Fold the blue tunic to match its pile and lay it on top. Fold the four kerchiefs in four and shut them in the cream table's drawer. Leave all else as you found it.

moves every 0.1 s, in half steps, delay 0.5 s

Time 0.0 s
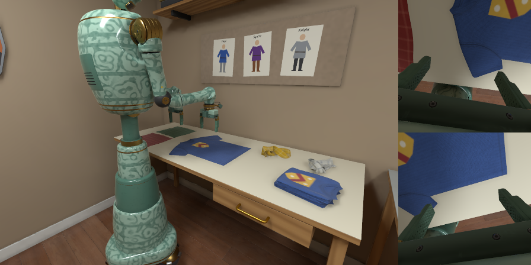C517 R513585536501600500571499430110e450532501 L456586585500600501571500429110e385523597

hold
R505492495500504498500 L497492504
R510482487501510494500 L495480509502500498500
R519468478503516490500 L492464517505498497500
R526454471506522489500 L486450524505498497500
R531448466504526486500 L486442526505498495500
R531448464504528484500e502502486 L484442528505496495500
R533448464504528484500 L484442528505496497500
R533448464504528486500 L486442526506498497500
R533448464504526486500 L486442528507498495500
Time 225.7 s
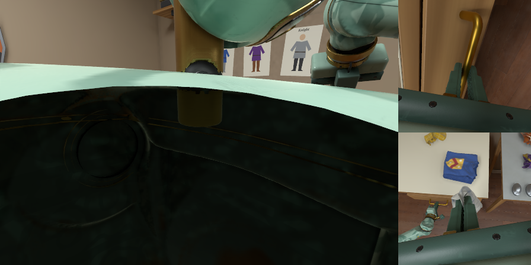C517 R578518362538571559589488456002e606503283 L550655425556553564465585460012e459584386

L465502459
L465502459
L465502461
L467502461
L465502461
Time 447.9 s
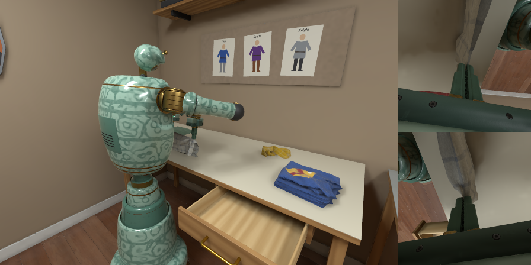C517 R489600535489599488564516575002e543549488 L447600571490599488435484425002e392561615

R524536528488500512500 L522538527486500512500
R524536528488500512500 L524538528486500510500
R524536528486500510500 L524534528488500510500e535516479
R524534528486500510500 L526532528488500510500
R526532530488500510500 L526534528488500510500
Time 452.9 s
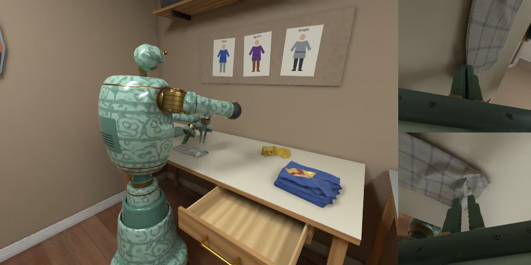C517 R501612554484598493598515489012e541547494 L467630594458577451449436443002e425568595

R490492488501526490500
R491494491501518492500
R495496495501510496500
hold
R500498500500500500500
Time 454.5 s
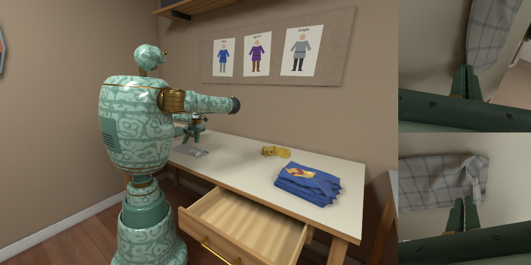C517 R492612552500600500582500443005e539542499 L467630594458577451449436443002e425568596

R494534501
R498518500
hold
hold
hold
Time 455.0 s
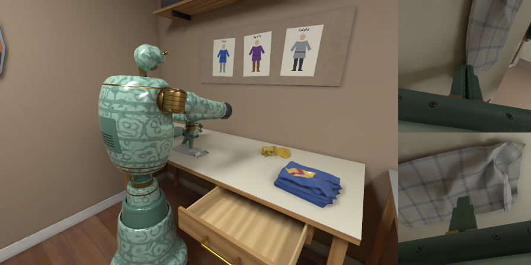C517 R483625558500600499575499434000e531551509 L467630594458577451449436443002e425568596

hold
R500500500
hold
R498502500
hold
R500502498
R500502498500502500510
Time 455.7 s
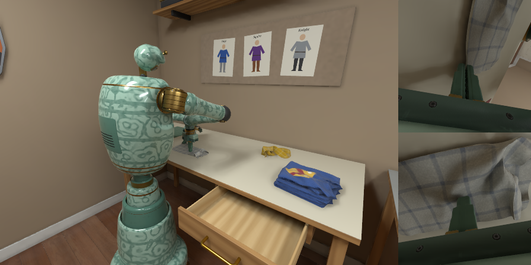C517 R482630559500600500576500434000e530555509 L467630594458577451449436443002e425568596

R501502496500502500507
R503500494500500500515
R507500493
R509502491500500500518
R512502490
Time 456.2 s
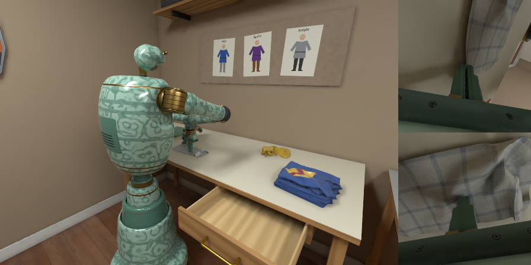C517 R482631559500600500575500434000e529555509 L467630594458577451449436443002e425568596

R514502488500500500519
R516502486
R514502484500500500520
R516500484
R514500486500500500516
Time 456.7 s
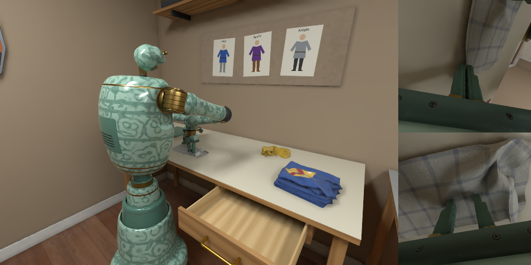C517 R484632557500600500575500434031e531555506 L467630594458577451449436443002e425568596

R514502488
R512502488500500500511
R512502490
R509502491500500500504
R505502493
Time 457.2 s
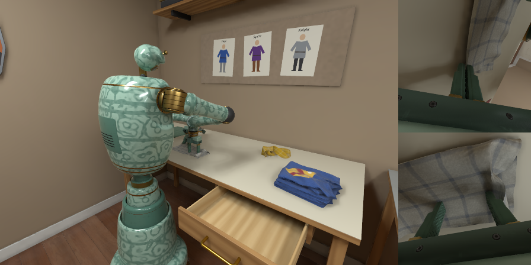C517 R489632553500600500575500434086e534555502 L467630594458577451449436443002e425568596

R503502494
hold
hold
hold
R498502502
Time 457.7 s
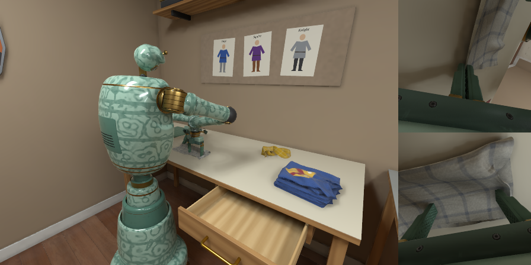C517 R491632551500600501575500434100e536555499 L467630594458577451449436443002e425569595

R493502505498502500500
R489498509
R489496509
R501496496
R514496484
R521498479
R521500479
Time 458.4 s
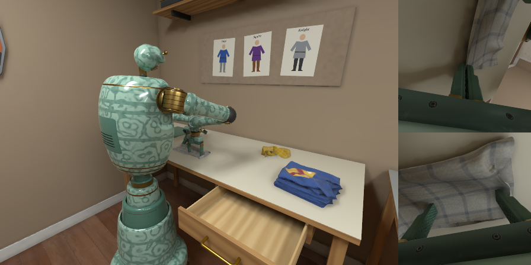C517 R490632551500600500575500434100e535555500 L467630594458577451449436443002e425569595

R521500479
R521500479
R521498479
R521498481
R516500484
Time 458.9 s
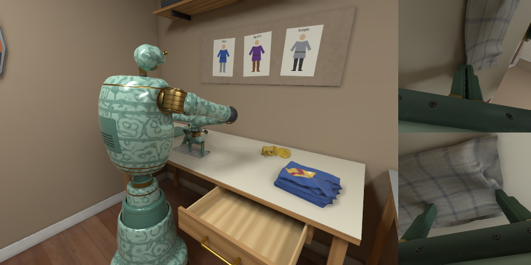C517 R493632548500600500575500434100e538554497 L467630594458577451449436443002e425568596

R512500488
hold
hold
hold
R498484502500500500497
